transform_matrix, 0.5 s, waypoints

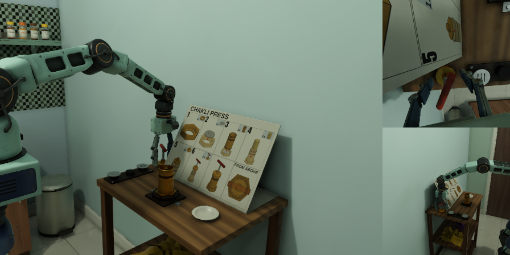R 685 165 34, 0 2 -100, -99 -14 0, 80. Base. Camera -136 -780 501, 70 67 -25, 70 -72 4
matrix: 0.140 -0.990 0.001 0.685 -0.990 -0.140 0.019 0.165 -0.019 -0.003 -1.000 0.034; gripper: 0.080
base: 0.000 0.000 0.000

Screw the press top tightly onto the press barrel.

matrix: 0.139 -0.990 0.003 0.685 -0.990 -0.139 0.020 0.165 -0.019 -0.005 -1.000 0.022
